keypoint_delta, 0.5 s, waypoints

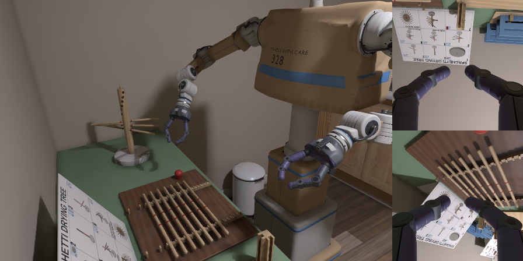R -116 451 960, -27 77 -58, 96 21 -18, 18, tips 0 -17 146, 0 17 146. L 206 370 528, -84 44 -33, 41 11 -91, 18, tips 0 17 146, 0 -17 146. Base. Camera 654, -2 39 92, 100 5 0

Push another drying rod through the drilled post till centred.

R562601413537478456536499495t500500500i500499500 L500500500502501495498500503t500500500i500500500 B500500500
